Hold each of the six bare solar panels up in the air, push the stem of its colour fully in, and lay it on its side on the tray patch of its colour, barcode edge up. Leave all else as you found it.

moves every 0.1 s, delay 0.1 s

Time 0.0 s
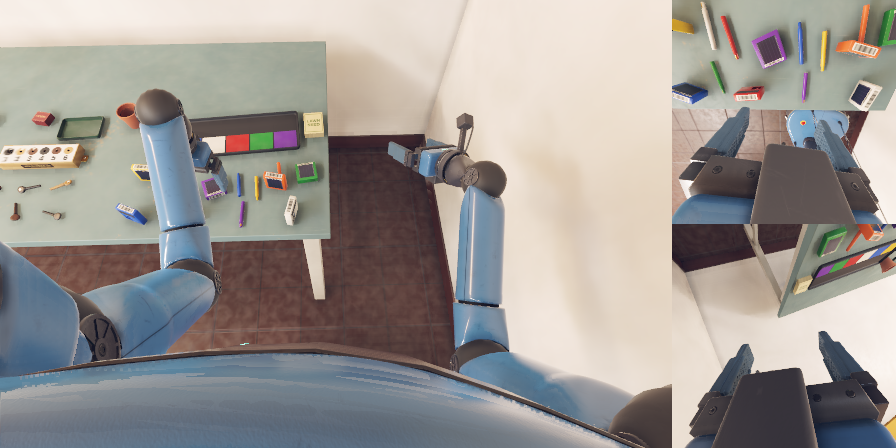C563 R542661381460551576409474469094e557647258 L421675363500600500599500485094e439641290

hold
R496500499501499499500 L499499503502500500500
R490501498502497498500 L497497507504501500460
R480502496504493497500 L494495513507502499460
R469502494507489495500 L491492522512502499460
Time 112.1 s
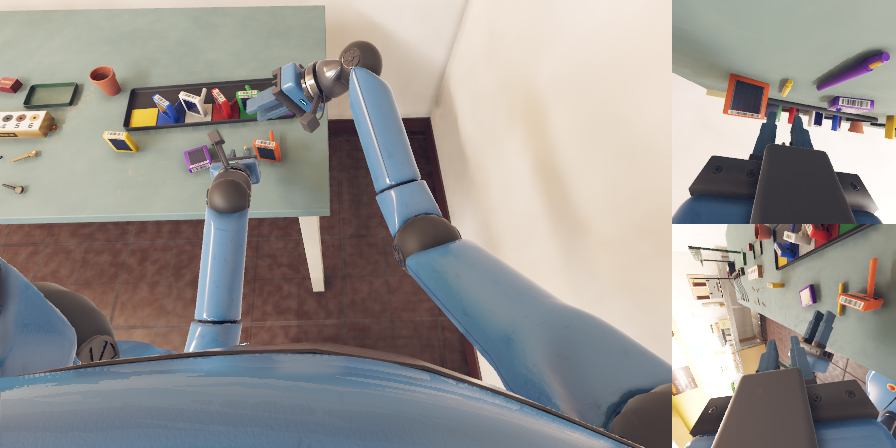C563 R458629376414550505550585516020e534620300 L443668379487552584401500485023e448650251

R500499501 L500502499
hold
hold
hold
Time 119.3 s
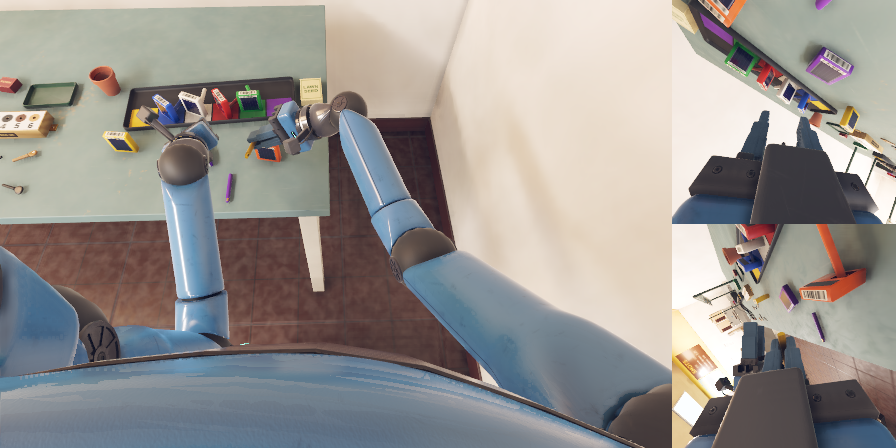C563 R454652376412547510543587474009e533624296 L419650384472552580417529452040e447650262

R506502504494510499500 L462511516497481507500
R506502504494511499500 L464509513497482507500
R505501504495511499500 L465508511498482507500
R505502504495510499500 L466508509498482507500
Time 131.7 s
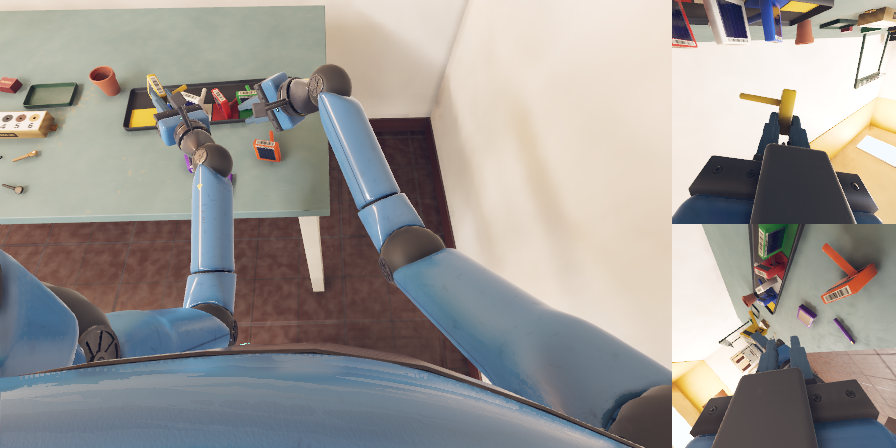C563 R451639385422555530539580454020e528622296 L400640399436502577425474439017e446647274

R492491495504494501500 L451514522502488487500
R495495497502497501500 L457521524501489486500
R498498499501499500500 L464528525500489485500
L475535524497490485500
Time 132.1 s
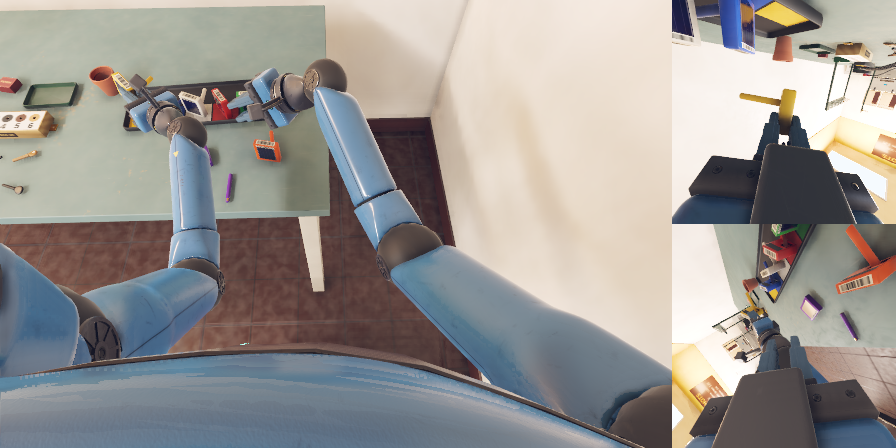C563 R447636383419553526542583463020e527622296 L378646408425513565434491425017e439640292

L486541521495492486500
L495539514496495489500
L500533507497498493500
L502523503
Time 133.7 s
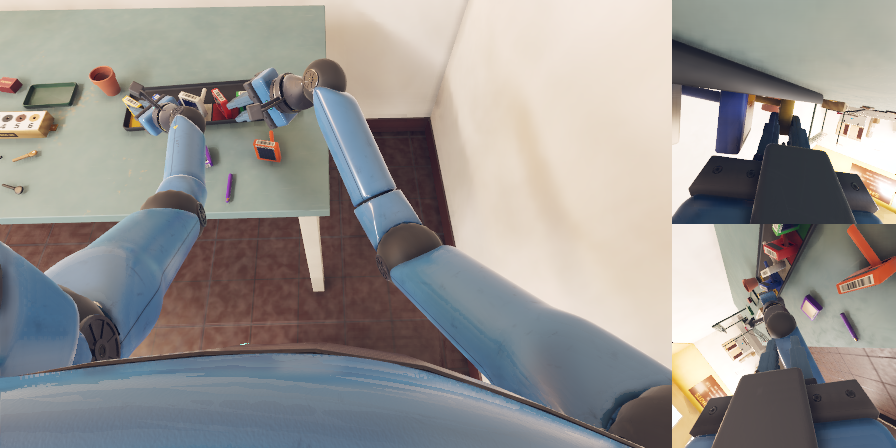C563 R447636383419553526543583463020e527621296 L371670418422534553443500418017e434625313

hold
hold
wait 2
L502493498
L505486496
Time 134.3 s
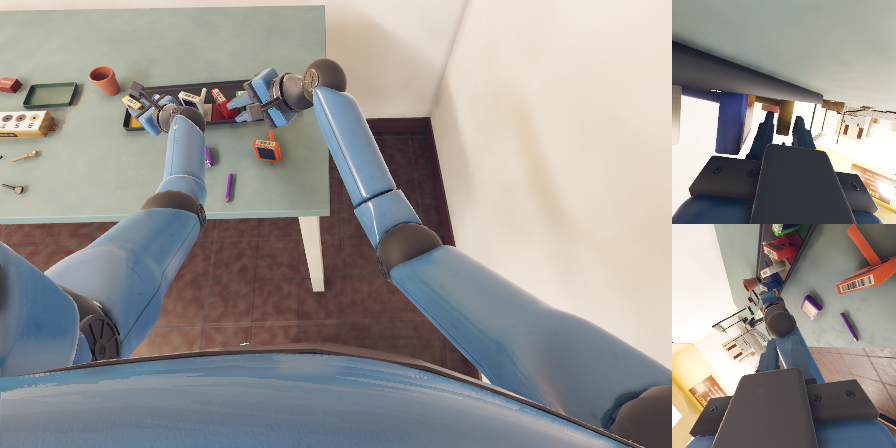C563 R447636383419553526543583463020e527621296 L371670418422534553443499418028e434625313

L510479492501499499500
L513474487502498497500
L515478481504496493500
L516486476506494490504
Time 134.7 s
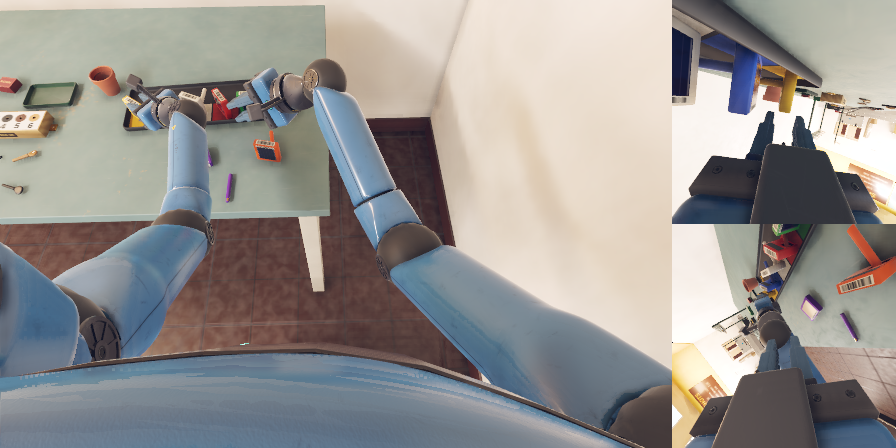C563 R447636383419553526543583463020e527621296 L375661415423535553444502417028e437631306

L516493474507492487500
L515497474508492485500
R499500500500499500500 L515499474508492485500
R498500499 L516500475508491485500
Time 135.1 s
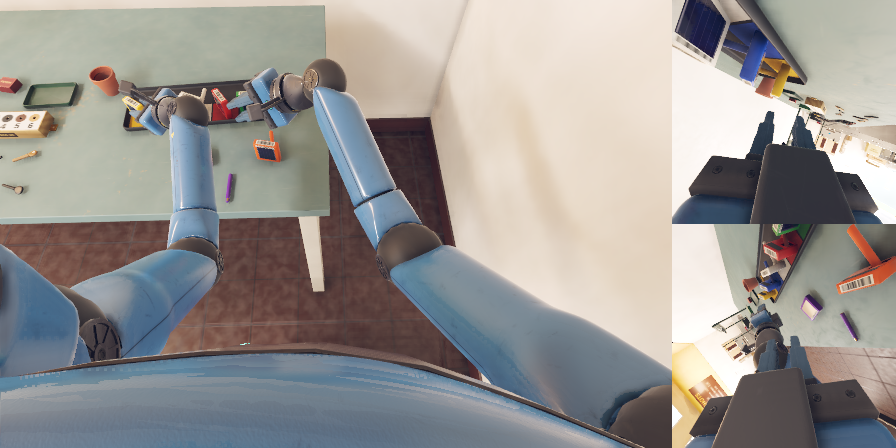C563 R447636383419553526543583463020e527621296 L382657404425544549455521413031e440638296

R493500499502497500500 L516500476508491485500
R488501498503494500500 L515501477508491485500
R486501498504493500500 L514501478508491485500
R487500499503494501500 L514502480508491485500
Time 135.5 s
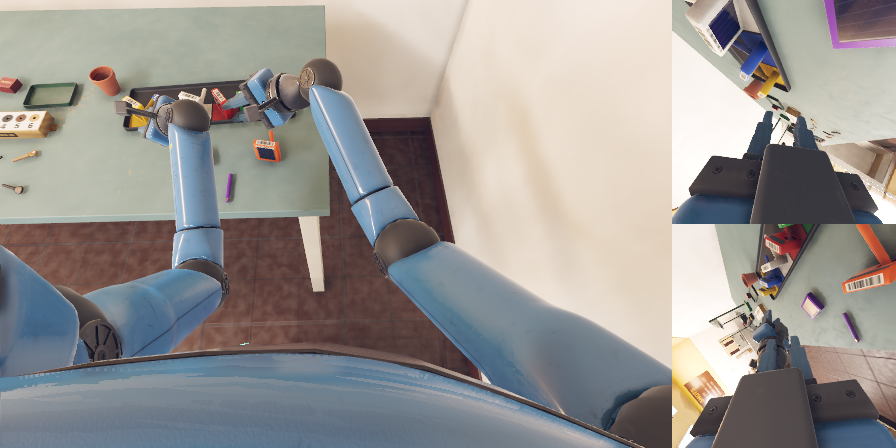C563 R444636382418553523544583467020e526620298 L389657393431555546473540412032e442642289

R491500499502496501500 L515502481508491484500
R496500500501498500500 L515502481508491484500
R500500499 L515502482508491485500
L515502483508491485500
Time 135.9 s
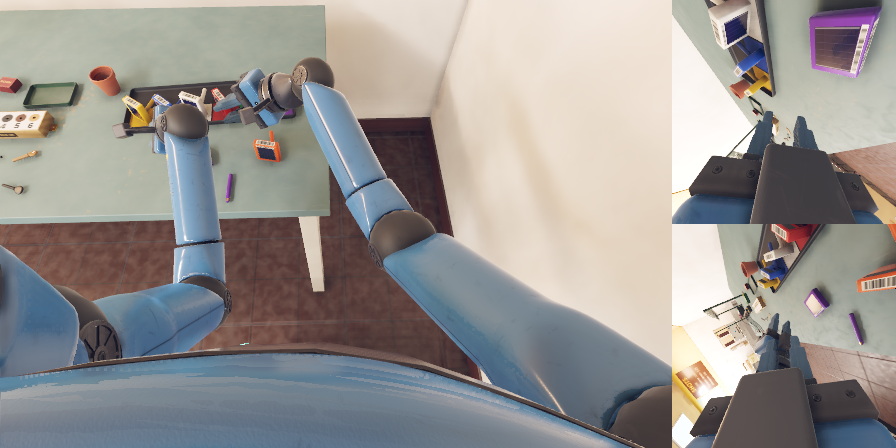C563 R440636382416551519546585473020e524617299 L396658384439565545496555416032e443645282

L515502484508491485500
L515503484508492485500
L515503485508492485500
L514503485508491485500
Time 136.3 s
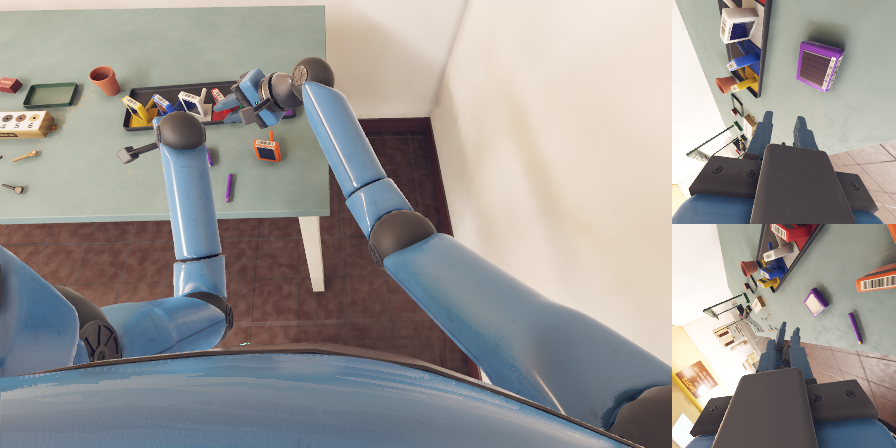C563 R440636382416551519546585473020e524617299 L402659378447571546517562424032e444647276

L514503485508492485500
L515503486508492485500
L515503487508492485500
L514503487508492485500
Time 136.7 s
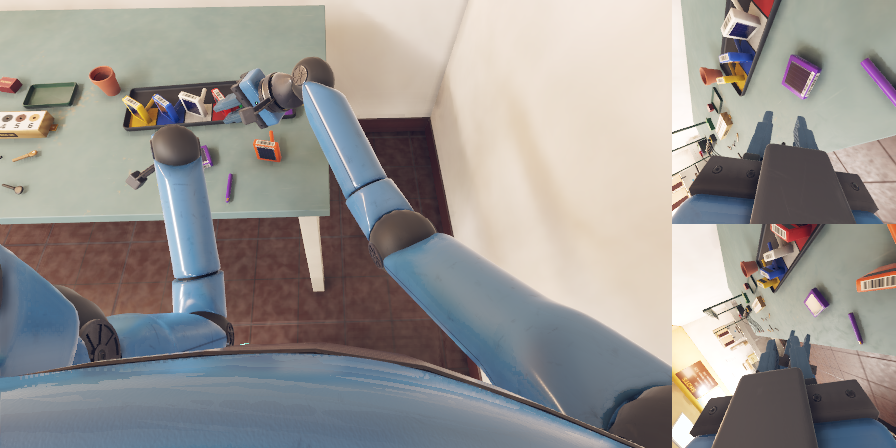C563 R440636382416551519546585473020e524617299 L409660371460576550544564437032e445648269

L514503488508492485500
L515503488508492485500
L514503489508492485500
L514504489508492485500
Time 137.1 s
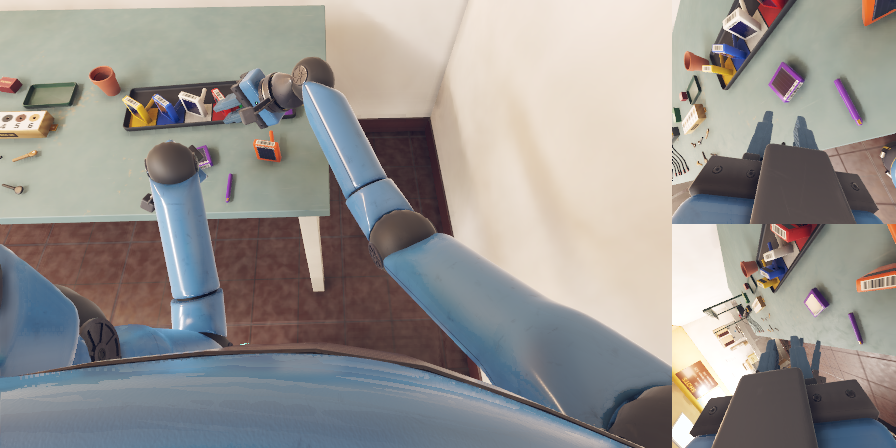C563 R440636382416551519546585473020e524617299 L416662365471578556565559452032e446650261

L514504490508492485500
L514504491508492485500
L513504492508492485500
L513505493508492484500
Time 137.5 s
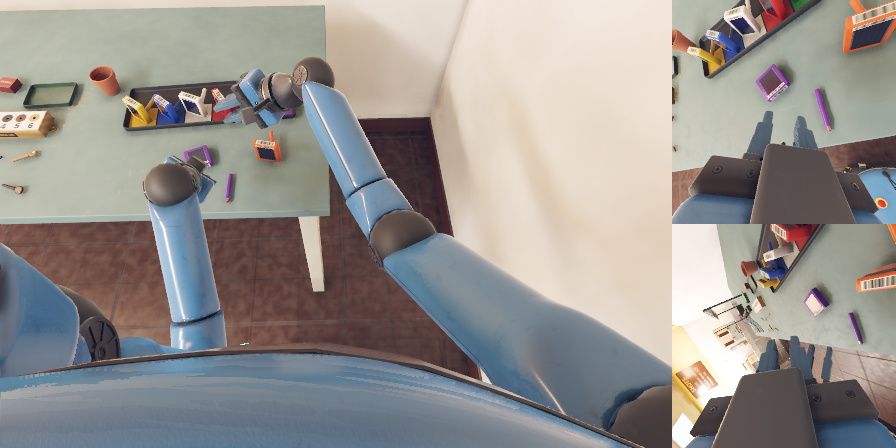C563 R440636382416551519546585473020e524617299 L422664361481576562583546468032e448650252

L513505494509492484500
L513505495509492485500
L513506496508492485500
L512506497508492485500
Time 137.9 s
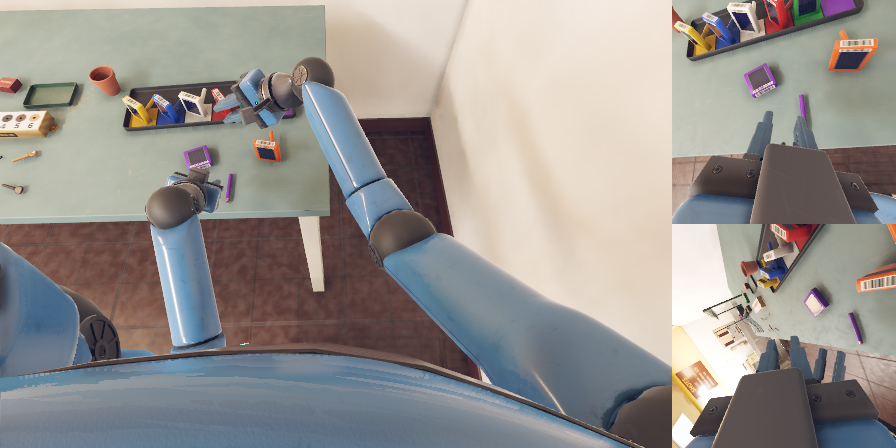C563 R440636382416551519546585473020e524617299 L428666358490571570595528485032e450650243

L511506498508492486500
L510506499508492486500
L508506499506494489500
L506504499504496493500
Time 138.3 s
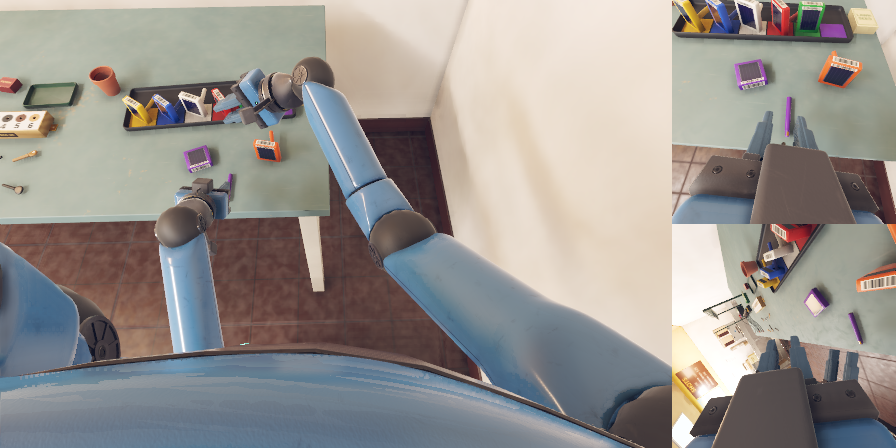C563 R440636382416551519546585473020e524617299 L433669357496563578600507499032e452649235

hold
L501500500501500499500
hold
hold
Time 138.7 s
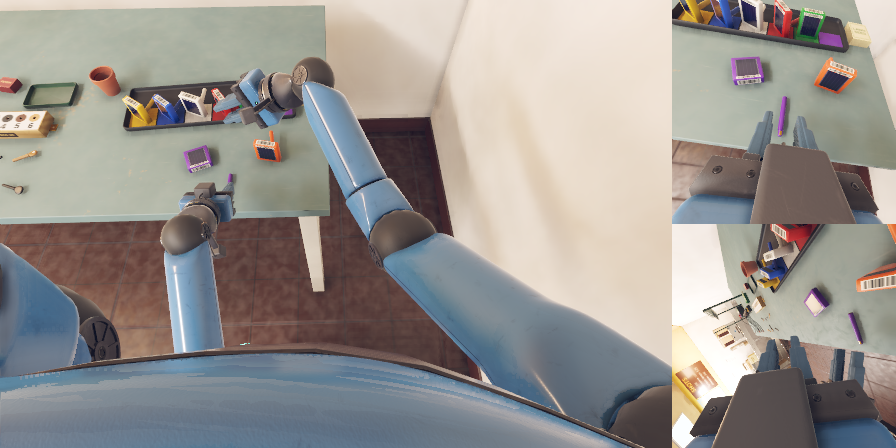C563 R440636382416551519546585473020e524617299 L434670357497560580600500503032e452648233

hold
L500506503
L500513507
L500518509
L500519509
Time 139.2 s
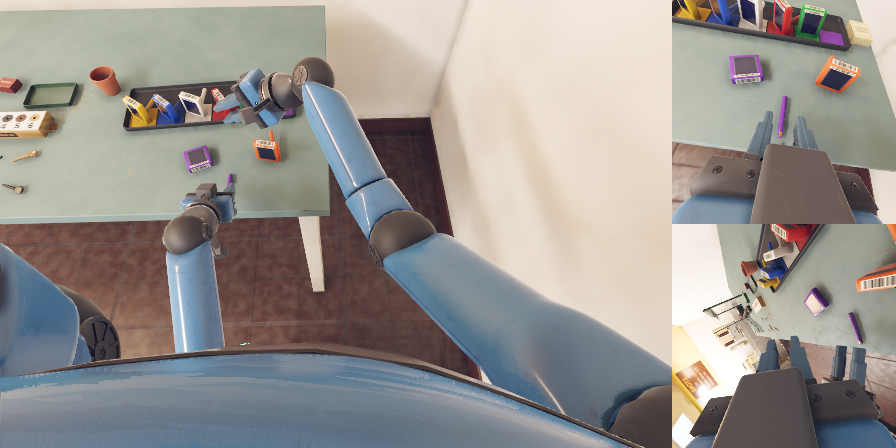C563 R440636382416551519546585473020e524617299 L434673359498560580600500503032e452649234

L500513507
L500507503
hold
hold
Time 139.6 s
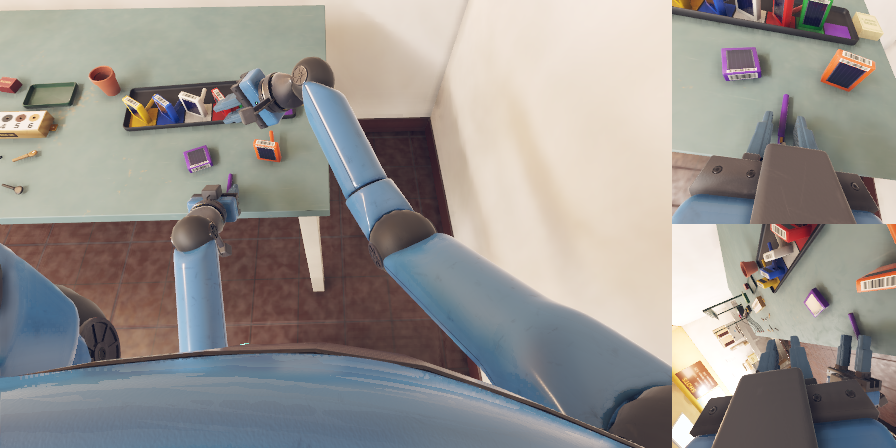C563 R440636382416551519546585473020e524617299 L434679362498560580600500503032e451649236

L500499500500500500468
hold
hold
hold
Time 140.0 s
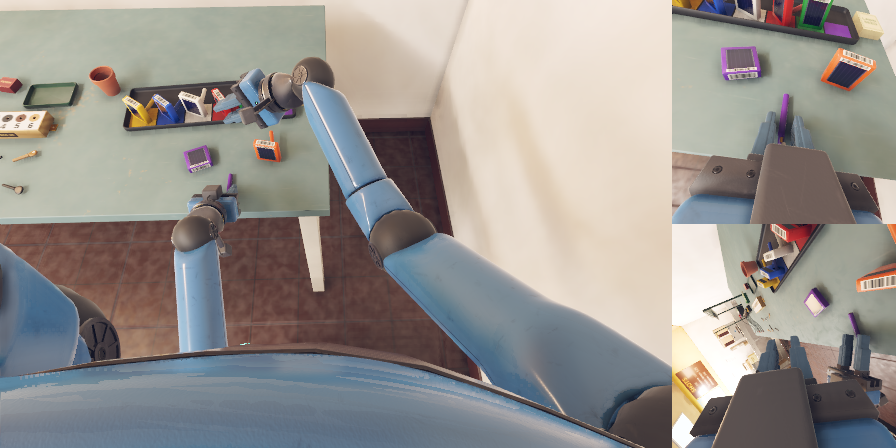C563 R440636382416551519546585473020e524617299 L434679362498560580600500503025e451649236

hold
hold
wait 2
R501502500500499501500 L500495500
R502506499501497502500 L500488500499500499500
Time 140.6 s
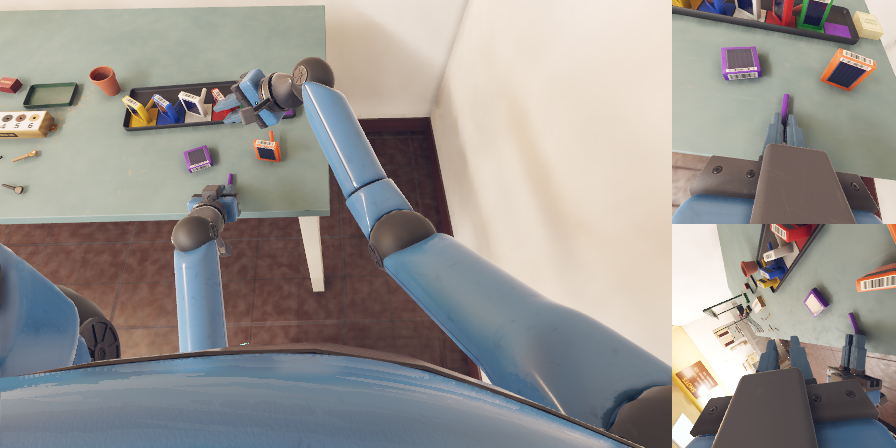C563 R440636382416551519546585473020e524617299 L434679362498560580600500503008e451649236

R504512498502494503500 L502478502498501495500
R506517497502492505500 L504469505498501491500
R507519497501490506500 L506464507496502487500
R507519497501490505500 L507462508495503484500
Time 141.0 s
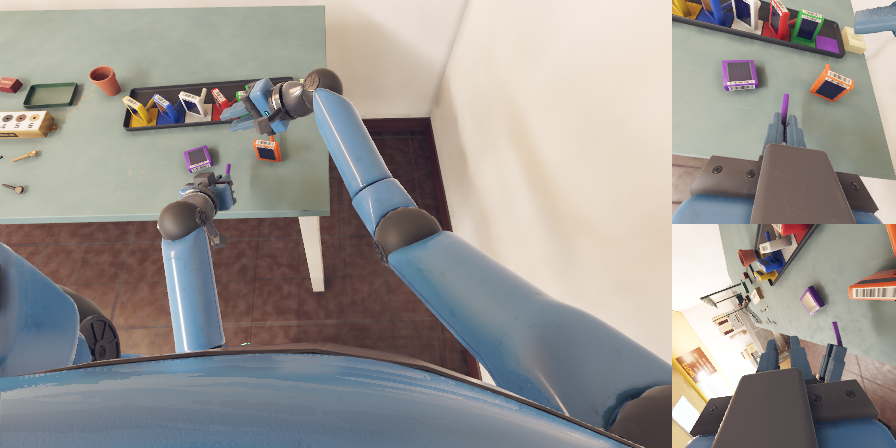C563 R442642381412546512543588480020e526617301 L436668363504562578599490502008e451649240

R506516498502492504500 L508461509495504483500
R505512498502494503500 L508463508495503483500
R503506498501496502500 L506471506496503486500
L504480504498502491500
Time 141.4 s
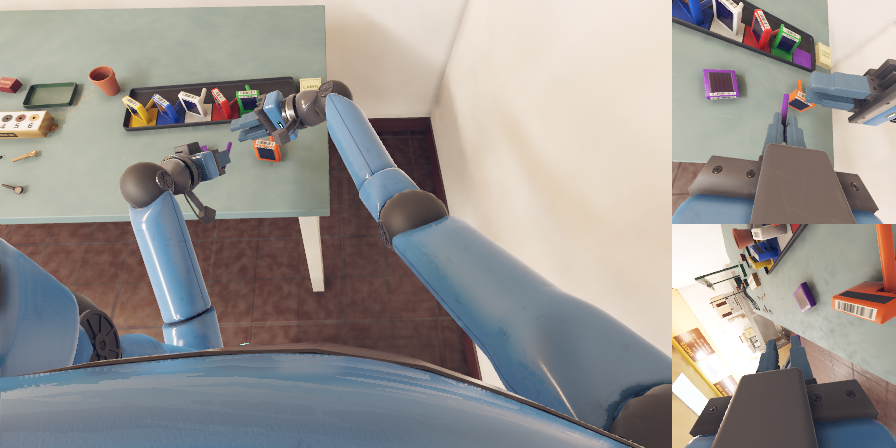C563 R445649380408540502539591486020e527612305 L439651366524564573594466499008e447650254

L502489502499501496500
hold
hold
hold
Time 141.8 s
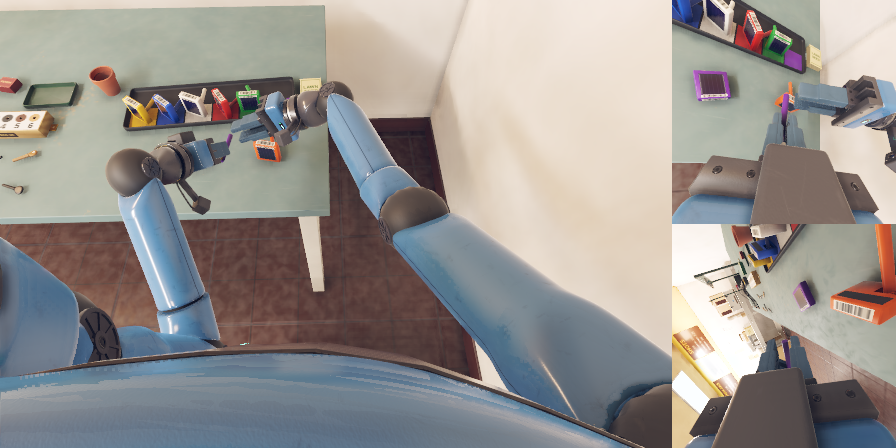C563 R445649380408540502539591487020e527611306 L440648367529564571592461498008e445650260

R500500500
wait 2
R496501495
R491502490500500501500
R487504487
R487504486
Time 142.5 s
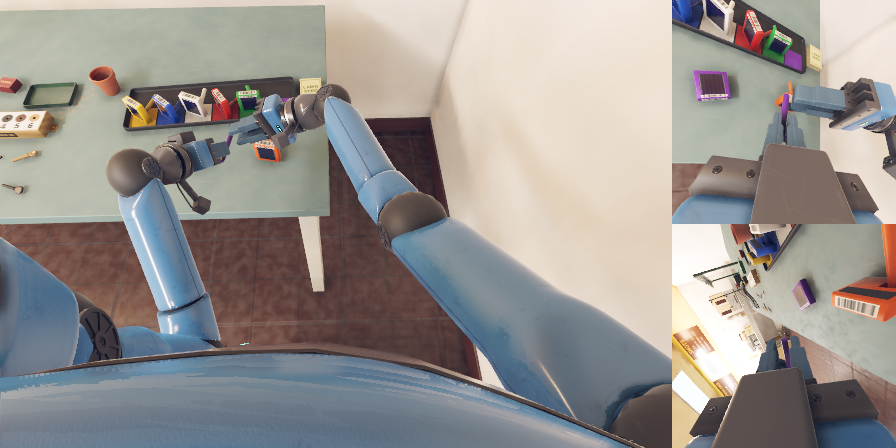C563 R443650378408539502539591487020e527613304 L440648367529564571592461498008e445650260

R491502491
R496501495499500500500
hold
hold
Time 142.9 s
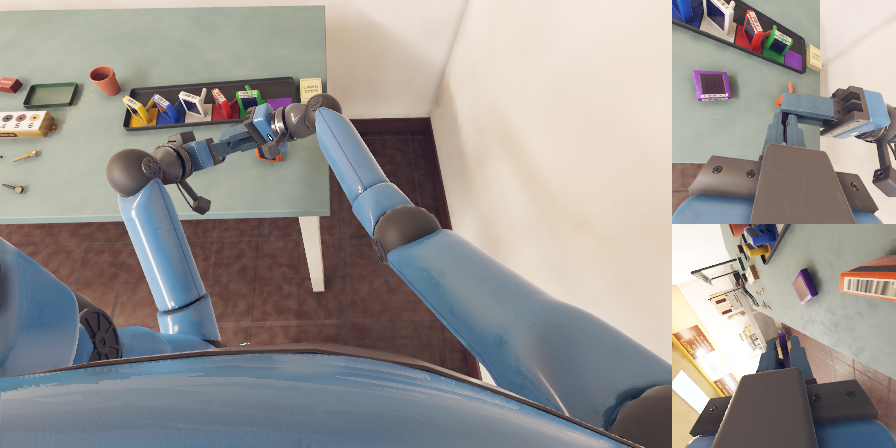C563 R439651374408539502539591487020e526616301 L440648367529564571592461498008e445650260

R500500500500500500480
hold
hold
hold
hold
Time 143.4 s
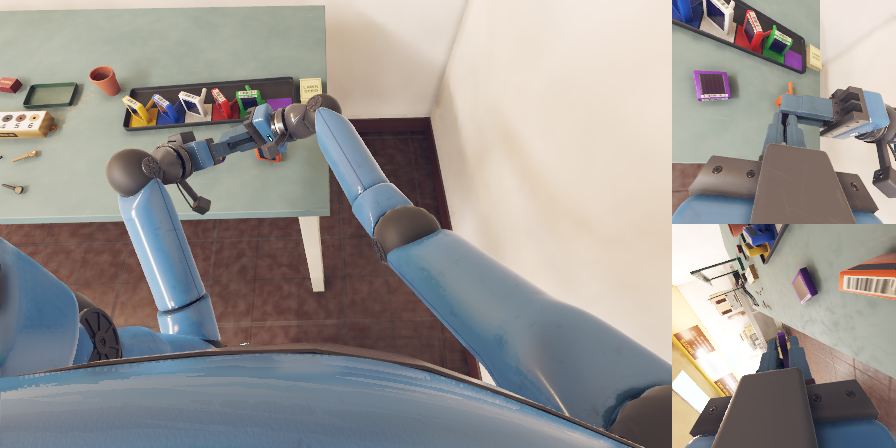C563 R439651374408539501539591486010e526616301 L440648367529564571592461498008e445650260

hold
hold
hold
L500500500500500500511
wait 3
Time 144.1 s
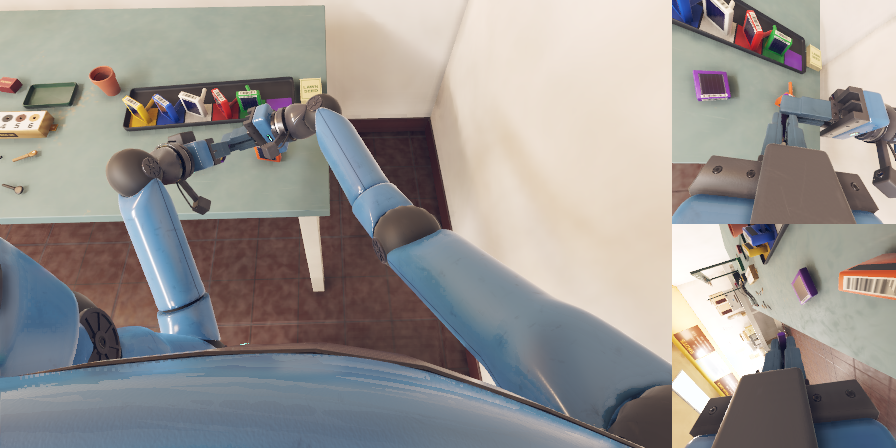C563 R439651374408539501539591486009e526616301 L440648367529564571592461498017e445650260

hold
hold
R501501502498501501500 L497493500
R503502504495503501500 L493487499
R506502508491507501500 L485485497499498501500
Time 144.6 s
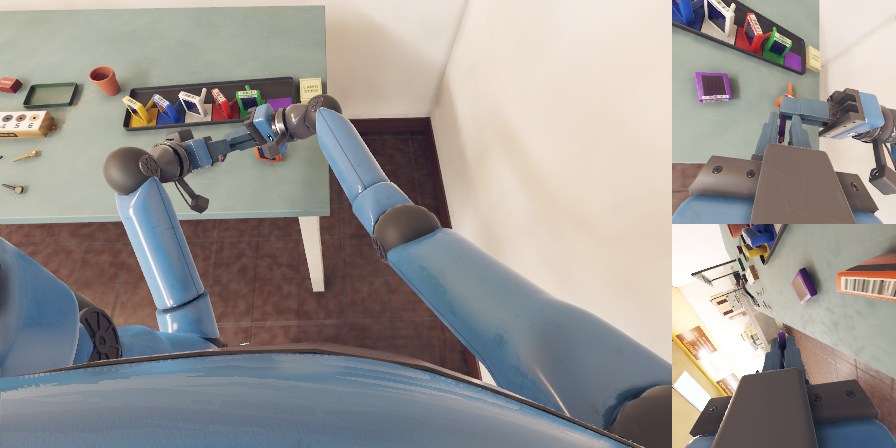C563 R439651374408539502538591483009e526616301 L439646367529564572592461498019e445650261

R509502511487509501500 L476486496498496503540
R511499513485510501500 L469495495497494506540
R511496514485511501500 L465507496496492508540
R511493513485511501500 L467516501496491509540
